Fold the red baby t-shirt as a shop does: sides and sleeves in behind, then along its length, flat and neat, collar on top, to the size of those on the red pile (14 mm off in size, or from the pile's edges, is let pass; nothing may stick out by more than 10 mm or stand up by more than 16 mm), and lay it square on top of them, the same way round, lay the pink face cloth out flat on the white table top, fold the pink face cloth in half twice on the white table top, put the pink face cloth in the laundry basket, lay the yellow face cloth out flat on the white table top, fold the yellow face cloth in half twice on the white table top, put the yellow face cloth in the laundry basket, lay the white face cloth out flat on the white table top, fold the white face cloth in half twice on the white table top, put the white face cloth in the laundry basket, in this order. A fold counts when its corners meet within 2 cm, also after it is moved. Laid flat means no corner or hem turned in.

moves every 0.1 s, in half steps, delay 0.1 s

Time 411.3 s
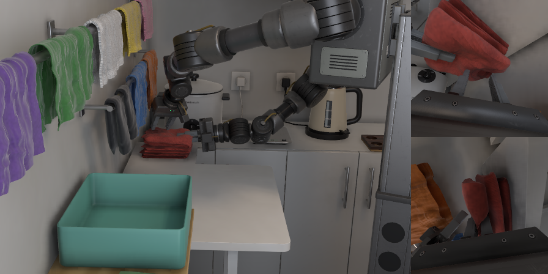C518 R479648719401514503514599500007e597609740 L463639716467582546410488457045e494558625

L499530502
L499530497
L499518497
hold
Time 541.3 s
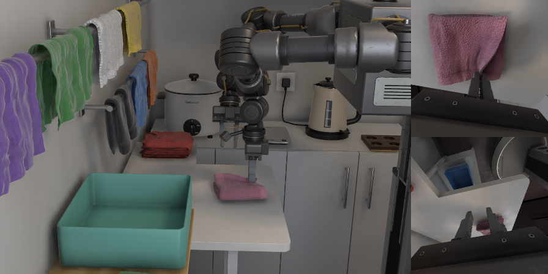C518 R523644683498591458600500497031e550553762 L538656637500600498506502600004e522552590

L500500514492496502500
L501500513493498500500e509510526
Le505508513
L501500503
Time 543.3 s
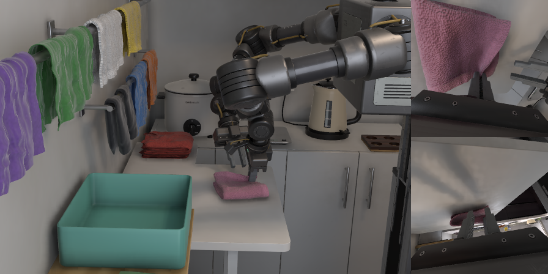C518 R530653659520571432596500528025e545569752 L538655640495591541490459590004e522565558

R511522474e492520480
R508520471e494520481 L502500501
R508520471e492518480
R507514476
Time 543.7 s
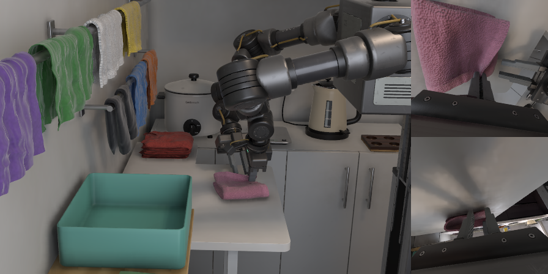C518 R532657654520571432596500528025e543572748 L538655640496591542490458590004e522566557

R504508483
R502504490
R503504492
hold
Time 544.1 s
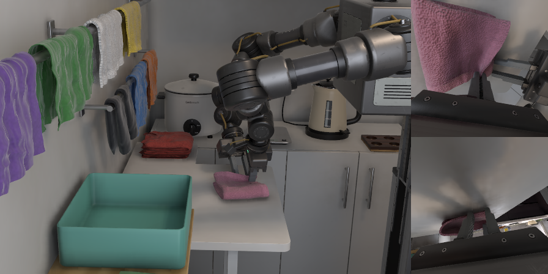C518 R533659651520571432596500528025e542575745 L538655640496591542490458590004e522566557

R502502497
hold
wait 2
L501500503500498500500
L498500506500496500500
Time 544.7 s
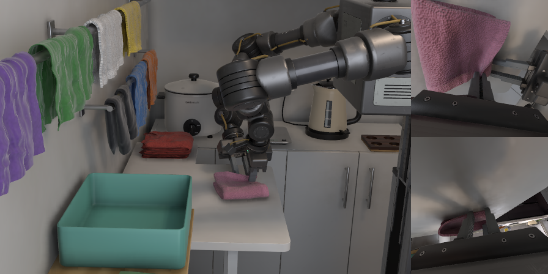C518 R533660650520571432596500528025e542575745 L538655640496591542490458590004e522566557

L499500509500494500500
L497500508500494500500
L497500508500494500500
L497500508
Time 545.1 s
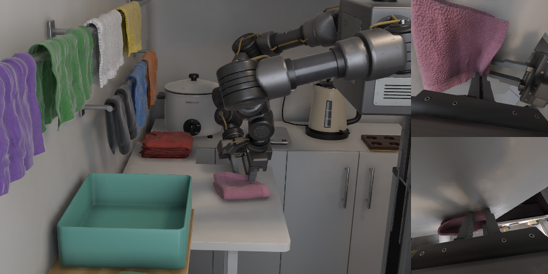C518 R533660650520571432596500528025e542575745 L537655641494591542487458590004e522566559

L499500509500496500500
L499500509500494500500
L497498508499494502500
L497498508499494502500
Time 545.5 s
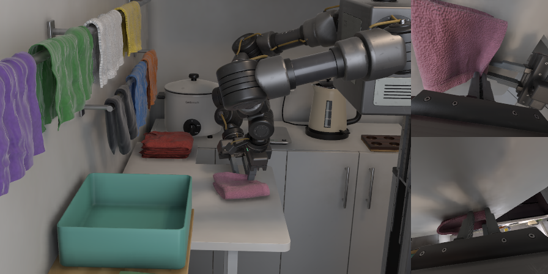C518 R533660650520571432596500528025e542575745 L537655643493591541484458589004e522567560

L496498509502496501500
L497500508502496501500
L499500504500496500500
hold
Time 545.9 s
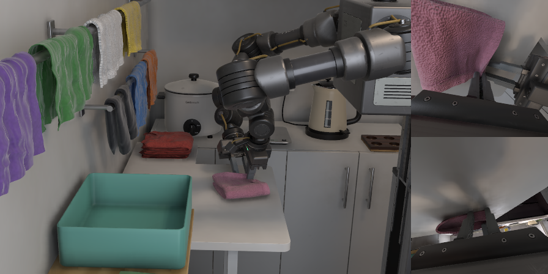C518 R533660650520571432596500528025e542575745 L536655644491591541482458589004e522567562

hold
hold
L499500504
L498500506500498500500
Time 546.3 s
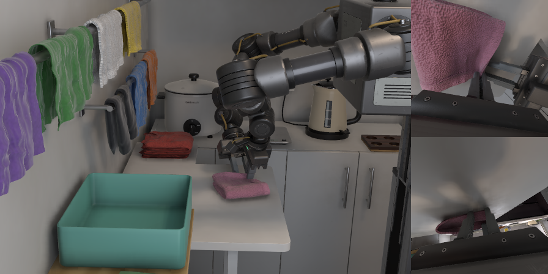C518 R533660650520571432596500528025e542575745 L536655645491591541480458589004e521567563

L497500508503496499500
L498500506503494499500
L499504504500496500500
L502506501
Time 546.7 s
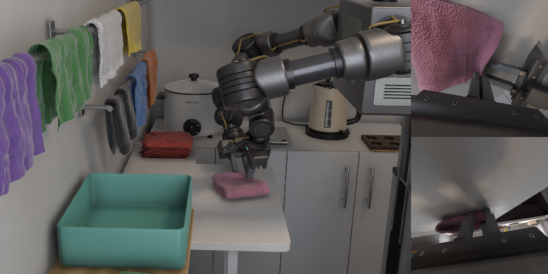C518 R533660650520571432596500528025e542575745 L536655646490590541478457588004e522567563

L502510501497500501500
L500510500498500499500
L500506500498500499500
hold
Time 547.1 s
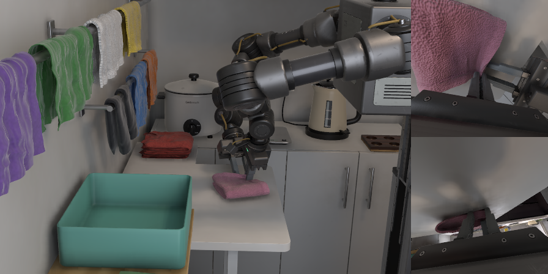C518 R533660650520571432596500528025e542575745 L536657646490591540478459588003e522568565

hold
hold
R498496506
R496492512
R494488515
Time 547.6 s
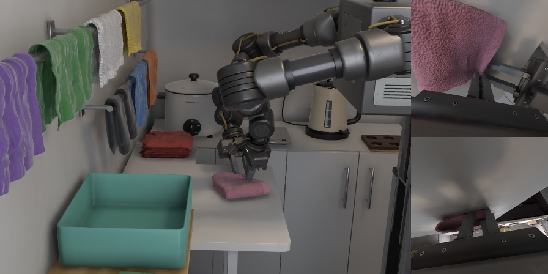C518 R533659651520571432596500528025e542575745 L536657646490591540478459588003e522568565

R496488517 L500502500498500499500
R493484524503504499500 L500502500494500498500
R490480532508506503500 L500502500488498496500
R488478538510508502500 L502502501483498496500
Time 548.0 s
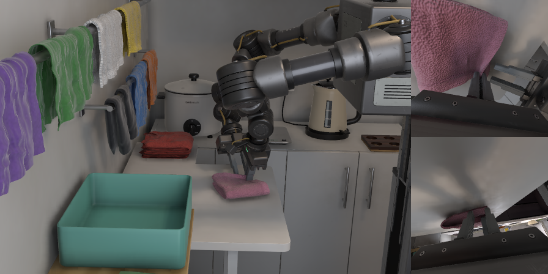C518 R531656655519572433596500526025e543573748 L536657646491592538477461589003e522568566

R490478539512508504500 L502502501482498495500
R490476539510510502500 L500502500482498495500
R488476538512510504500 L500502500482498495500
R486480541513512502500 L500502500483498496500e503480548
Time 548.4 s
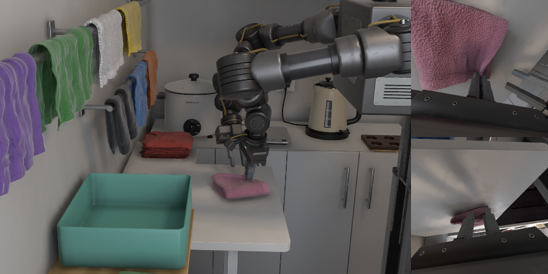C518 R529652662513577437598500521025e545567753 L536657646494596526475473593003e521564574

R485482546516514501500 L500502500482498497500
R484484547517516500500 L500502500483498496500
R484484547517516500500e506466516 L501502498482498495500
R482484546516516501500e505468513 L501500498482500495500
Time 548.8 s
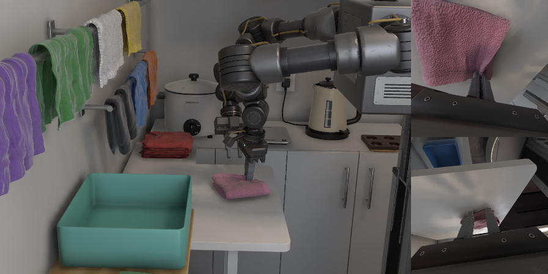C518 R526648671507583445599499511025e547561757 L536657646496599515473484595003e522561583

R484484547516516501500e507466515 L500500500482500495500
R486484549518516503500e506470512 L500500500482498495500
R485484546516516501500 L500502500483498496500
R489490529512510501500 L500500500490500498500
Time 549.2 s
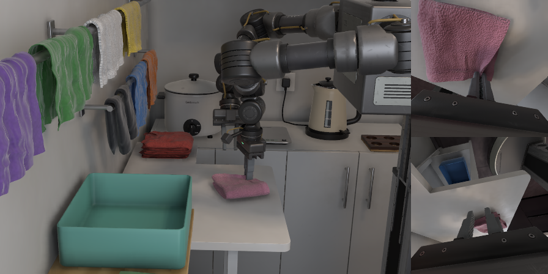C518 R523645681500589454600500500025e549555760 L536657646500600503472497596003e523559591

hold
hold
hold
hold
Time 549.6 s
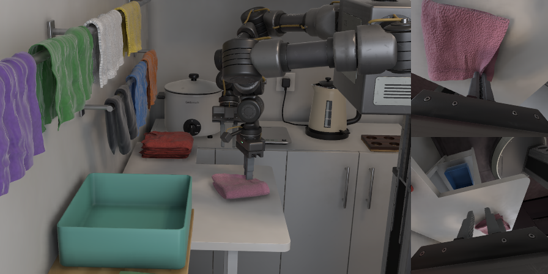C518 R522645683499591457600500497025e549553761 L536657646500600500472500596003e524559594

L501500503500500500506
L498498506499500502515
L497496508
L497496508
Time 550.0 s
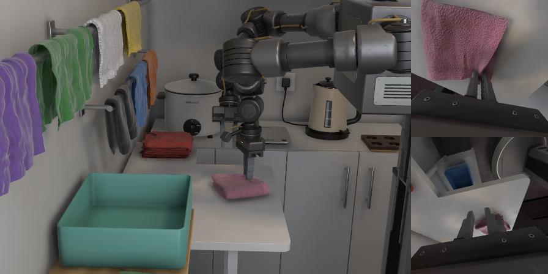C518 R522645683499591458600500497025e549553761 L536657647500600500472500596016e525559595

hold
L501498503
L499498504
L499498509
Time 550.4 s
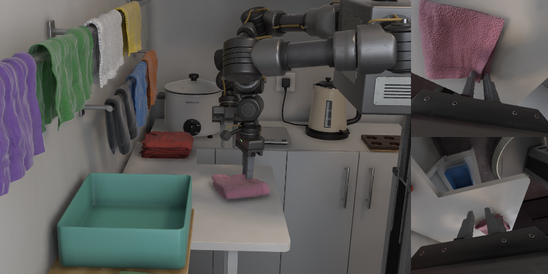C518 R522645683499591458600500497025e549553761 L535657648500600500472500596019e525558596

L496500512
L496500512
L496500512
L498500510
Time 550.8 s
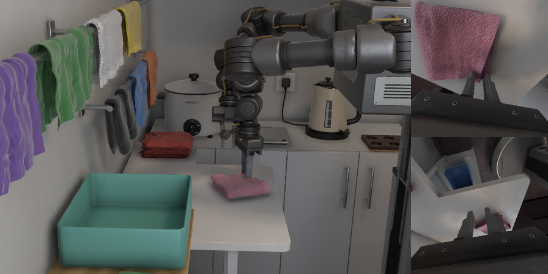C518 R522645683499591457600500497025e549553761 L535656650500600499472500596019e525558598

L498502506
L499506502
L500508500
L500506500500500500510
